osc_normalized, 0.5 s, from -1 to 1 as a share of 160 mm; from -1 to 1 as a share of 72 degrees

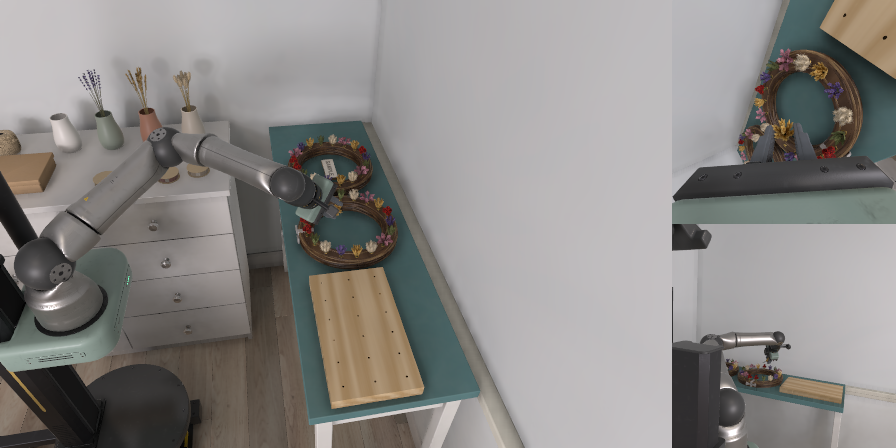R 713 109 156, 56 40 -73, -54 -49 -69, 26. Base. Camera 541 -793 928, 14 73 -67, 98 -17 2

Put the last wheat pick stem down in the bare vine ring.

[0.017, 0.515, 0.003, -0.308, -0.204, 0.310, 0.57, 0.000, 0.000, 0.000]
